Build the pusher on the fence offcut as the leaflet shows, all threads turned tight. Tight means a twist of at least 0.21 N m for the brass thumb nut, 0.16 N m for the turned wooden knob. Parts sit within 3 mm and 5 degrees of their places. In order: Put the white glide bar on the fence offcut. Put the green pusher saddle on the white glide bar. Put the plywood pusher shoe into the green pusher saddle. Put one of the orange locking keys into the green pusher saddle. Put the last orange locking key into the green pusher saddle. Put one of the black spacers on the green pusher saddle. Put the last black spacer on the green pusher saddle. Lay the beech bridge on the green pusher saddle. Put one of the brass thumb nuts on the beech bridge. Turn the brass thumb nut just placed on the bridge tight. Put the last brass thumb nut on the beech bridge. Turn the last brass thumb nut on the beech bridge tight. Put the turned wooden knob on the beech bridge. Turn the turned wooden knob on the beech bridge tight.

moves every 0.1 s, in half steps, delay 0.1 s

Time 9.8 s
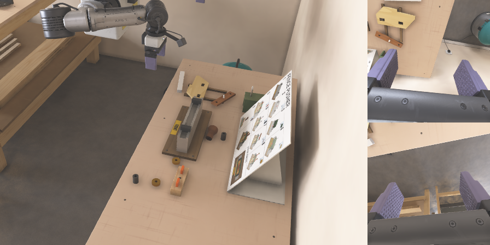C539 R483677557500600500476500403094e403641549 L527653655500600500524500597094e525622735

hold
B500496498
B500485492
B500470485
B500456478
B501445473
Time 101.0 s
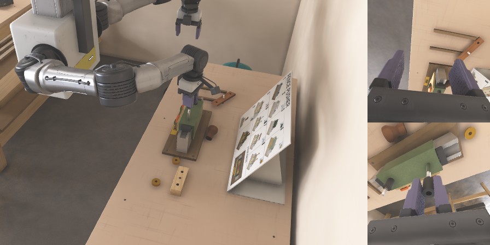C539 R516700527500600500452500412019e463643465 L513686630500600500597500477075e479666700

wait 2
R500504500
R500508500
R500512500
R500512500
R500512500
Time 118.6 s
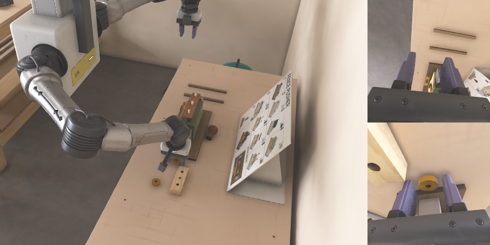C539 R507743498506597525403500524044e445666441 L513686630500600500597500476042e478664700

hold
hold
R500498500500500500460
R500498500500500500460
R500500500500500500460
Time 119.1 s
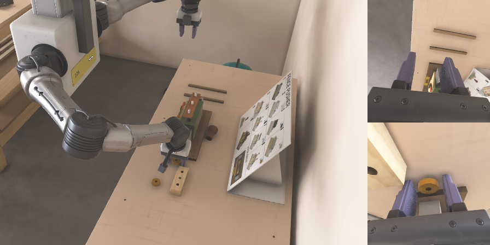C539 R507743498506597525403500523044e445667441 L513686630500600500597500476042e478664700

R500500500500500500460
R500500500500500500467
hold
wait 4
R500490500
R500474500
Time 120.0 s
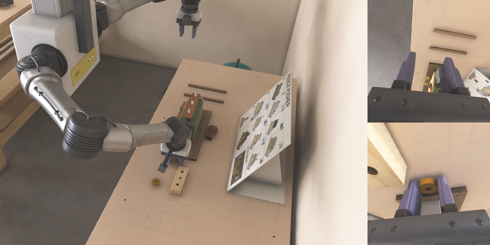C539 R507743498506597525403500524029e445667441 L513686630500600500597500476042e478664700

R501442502500498500500
R501414506500492500500e490458498
R505398515500488500500e498450505
R508396527500486500500e506450513
R512400543500482500500e519456522
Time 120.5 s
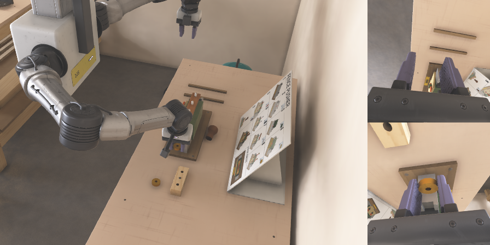C539 R508722501505597525401500516029e444656441 L513686630500600500597500476042e478664700

R513408555500480500500e530458533
R518418571500478500500e537460540
R522430580500476500500e549466553
R524444590500476500500e556472563
R527458597500476500500e559478570
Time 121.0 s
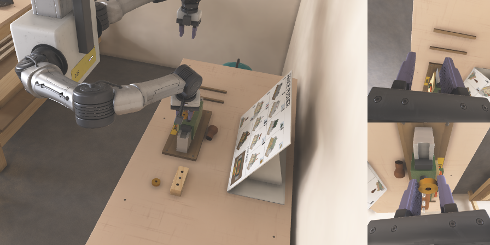C539 R512703517500597526400500498029e451648449 L513686630500600500597500476042e478664700

R528472604500476500500
R529482605500476500500
R528496604500480500500
R526508595500484500500
R521518578502486499500
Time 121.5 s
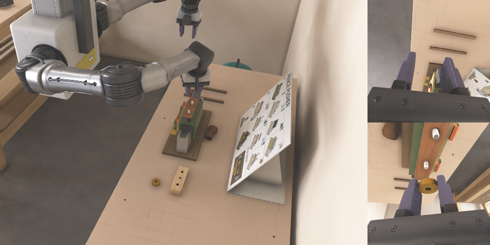C539 R520698546494597524403499477029e469646474 L513686630500600500597500476042e478664700

R516520556502490499500e526506550
R509518531e515504530
R504512514
R502506504500500500500
hold
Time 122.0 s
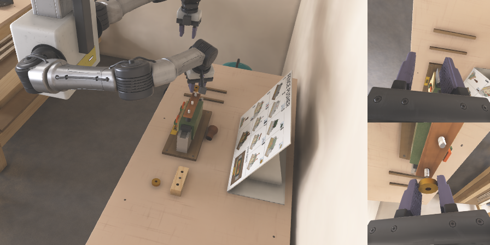C539 R522702555493597525404500473029e473648481 L513686630500600500597500476042e478664700

hold
R500502500
R500506500
R500510500
R500510500
R500510500
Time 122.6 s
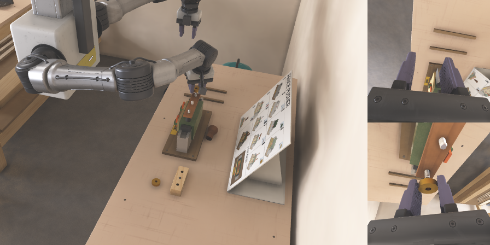C539 R522703555493597525404500473029e473648481 L513686630500600500597500476042e478664700

R500510500
R500510500
R500510500
R500510500
R500510500
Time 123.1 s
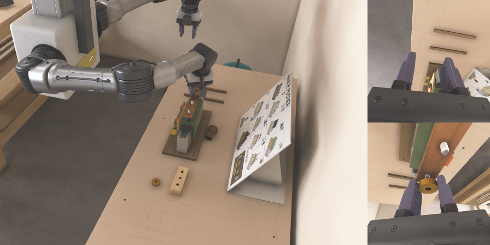C539 R522706555493597525404500473029e474650481 L513686630500600500597500476042e478664700

R500508500
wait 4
R500500500
hold
hold
hold
R500500500500500500510
R500500500500500500509
hold
hold
hold
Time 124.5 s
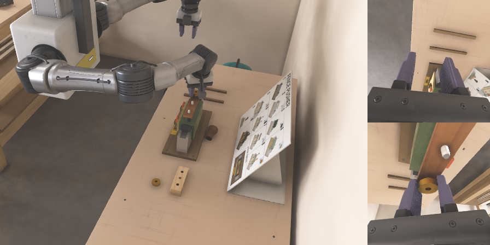C539 R522707555493597525404500473029e474651481 L513686630500600500597500476042e478664700

hold
hold
R500502500499494498500
R500502500497486497500
R499504498492472497500
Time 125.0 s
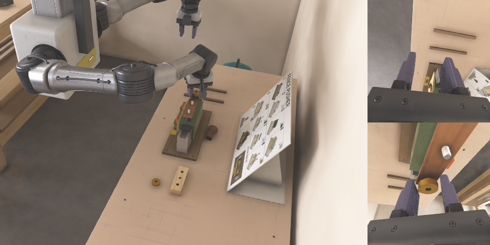C539 R522707555493597523405500468038e474651481 L513686630500600500597500476042e478664700

R501502497489458494500
R501502497486448493500
R501502497485442491500
R501502497486440489500
R501500497488440488500
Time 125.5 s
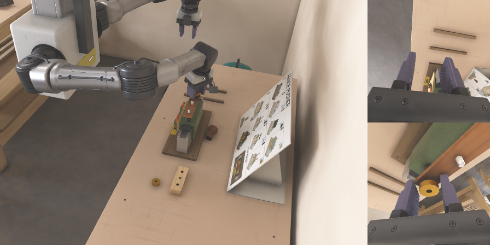C539 R522708554492599508429501430038e476651486 L513686630500600500597500476042e478664700

R501500497490448487500
R501502497493458488500e501490506
R501502497494470492500
R500500500496478495500
R500500500498464496500
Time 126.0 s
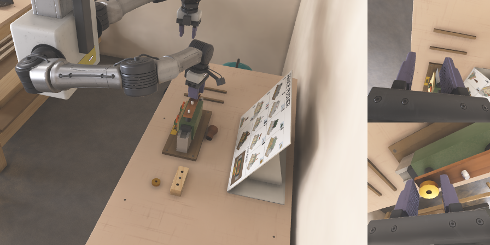C539 R523708553499600500456500410038e476649487 L513686630500600500597500476042e478664700

R500500500499436498500
R499502498500416500500
R500500500501410502500
R500500500500408500500e501508497
R500500500500408500462
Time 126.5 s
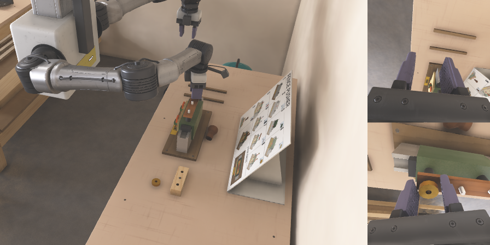C539 R522708553500600500526500403038e476652486 L513686630500600500597500476042e478664700

R500500500500430500500
R500500500500466500500
R500500500
hold
hold
R500500500500544500500
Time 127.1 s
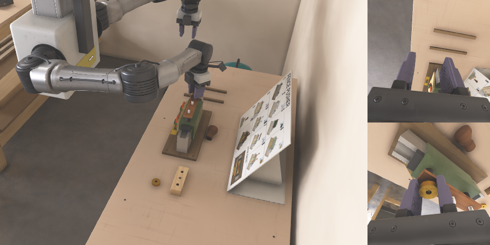C539 R522708553500600500555500416027e477653486 L513686630500600500597500476042e478664700

R500500500500588500500
R500500500500608500500e498482505
R500500500500610500500
R500500500500610500500
R500500500500610500500
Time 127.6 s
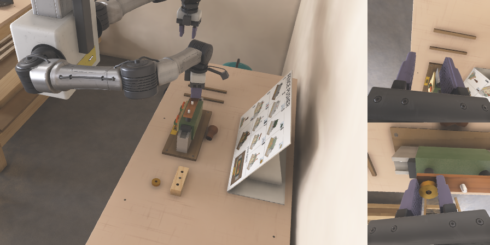C539 R522708553500600500479500402027e476650487 L513686630500600500597500476042e478664700

R500500500500610500500e497478508
R500500500500612500500
R500500500500612500500
R500500500500610500500
R500500500500610500500e496476511
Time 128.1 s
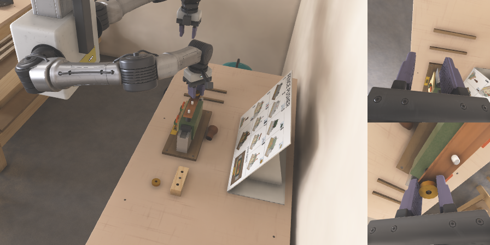C539 R522708553500600500411500455027e475646488 L513686630500600500597500476042e478664700

R500500500500610500500
R500500500500610500500
R500500500500612500500
R500500500500612500500
R500500500500610500500e494472516
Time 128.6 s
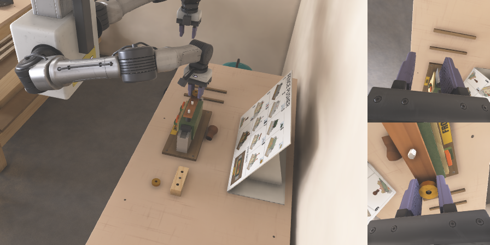C539 R522708553500600500419500558027e474640492 L513686630500600500597500476042e478664700

R500500500500610500500
R500500500500610500500
R500500500500612500500
R500500500500610500500
R500500500500610500500e491468524
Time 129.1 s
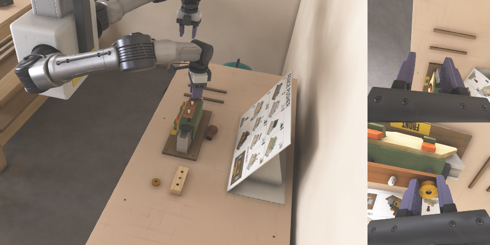C539 R522708553500600500494500600027e473634495 L513686630500600500597500476042e478664700

R500500500500610500500
R500500500500610500500
R500500500500610500500
R500500500500610500500e495486513
R500500500500612500500e499498503
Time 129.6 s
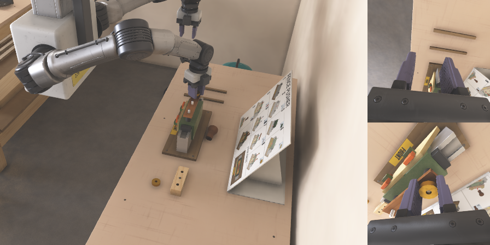C539 R522708553500600500585500552027e470626502 L513686630500600500597500476042e478664700

R500500500500612500500e499498503
R500500500500604500500
R500500500500566500500
R500500500500526500500
hold
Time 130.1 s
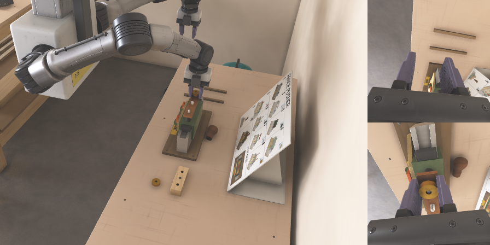C539 R522709553500600500597500476027e470624504 L513686630500600500597500476042e478664700

hold
R500500500500500500510
R500500500500500500508
hold
hold
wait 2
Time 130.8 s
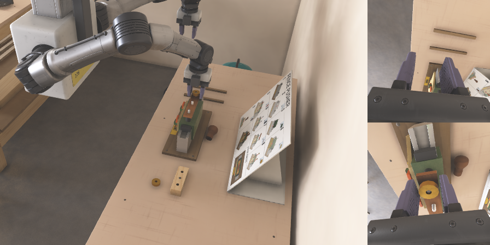C539 R522709553500600500597500476035e470624504 L513686630500600500597500476042e478664700

R500500500500492500500
R500500500500454500500
R500500500500412500500
R500500500500388500500
R500500500500384500500
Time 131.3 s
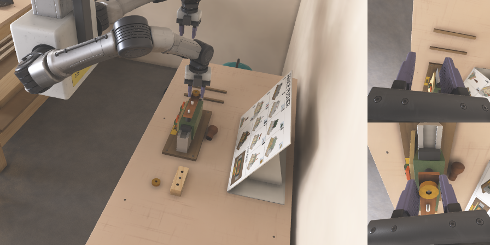C539 R522708553500600500599500517035e471628500 L513686630500600500597500476042e478664700

R500502500500384500500
R500500500500384500500
R500500500500382500500
R500500500500382500500
R500502500500384500500e506524484
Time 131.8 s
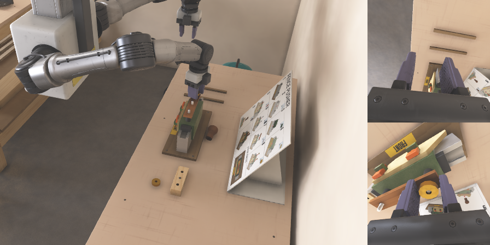C539 R522708553500600500544500590035e473635494 L513686630500600500597500476042e478664700

R500500500500384500500
R500500500500382500500
R500500500500384500500
R500500500500384500500
R500500500500384500500e502520490
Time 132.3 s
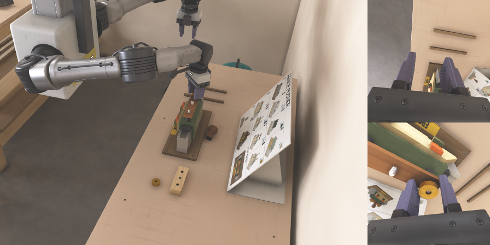C539 R522708553500600499444500583035e475642491 L513686630500600500597500476042e478664700

R500500500500384500500
R500500500500382500500
R500500500500382500500
R500500500500384500500e504518494
R500502500501384502500
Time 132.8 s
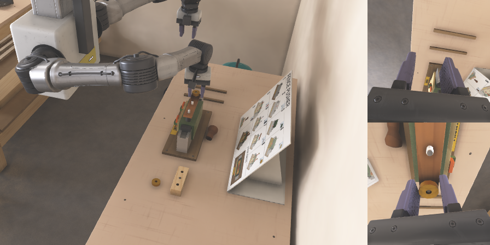C539 R522708553501600500400501493035e476648488 L513686630500600500597500476042e478664700

R500500500500384500500
R500502500500384500500e503516497
R500500500500382500500
R500500500500382500500
R500500500500384500500
